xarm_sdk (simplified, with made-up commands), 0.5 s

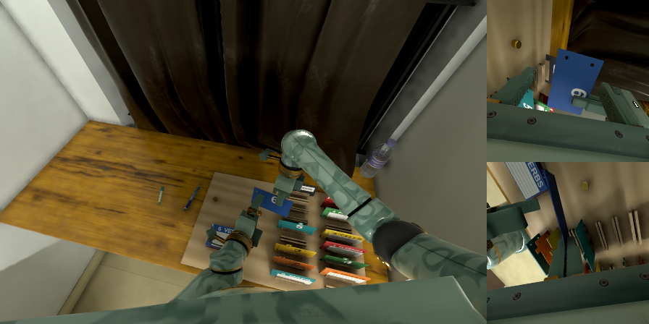R 391 -145 932, -25 14 -96, 84 -46 -29, 1. L 370 -70 917, 80 -45 -39, 35 -18 92, 96. Base. Camera 96 -6 1541, 60 -5 -80, -9 -100 0
right.set_servo_cartesian([390.7, -144.6, 931.6, -163.3, -0.2, 61.0])
right.set_gripper_position(7)
left.set_servo_cartesian([369.5, -70.0, 917.3, 113.2, 0.7, 60.7])
left.set_gripper_position(742)
base.move(0.0, 0.0, 0.0)

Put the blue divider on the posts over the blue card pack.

right.set_servo_cartesian([388.4, -136.9, 931.9, -162.2, 0.0, 60.3])
right.set_gripper_position(0)
left.set_servo_cartesian([369.6, -79.4, 926.9, 108.0, 0.2, 59.9])
